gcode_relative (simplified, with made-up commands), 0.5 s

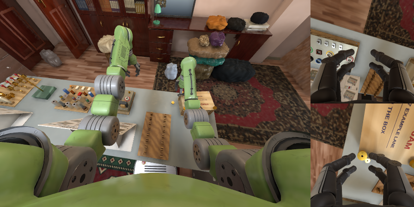R 602 -180 114, 0 0 -100, -97 -25 0, 31, tips 18 -23 147, 18 24 147, -18 24 147, -18 -23 147. L 682 176 223, 0 0 -100, 13 -99 0, 38, tips 19 27 147, 18 -27 147, -18 -27 146, -18 27 146. Base. Camera 104 1 751, 52 1 -85, 2 -100 0

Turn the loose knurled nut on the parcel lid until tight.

T1 G91 G1 X-2.1 Y-0.2 Z-1.4 A0.0 B0.0 C7.5 S24.2
T1 M100 (thumb) 0.0 5.1 0.0
T1 M100 (index) 0.0 -5.4 0.0
T1 M100 (middle) 0.0 -5.1 0.0
T1 M100 (ring) 0.0 4.4 0.0
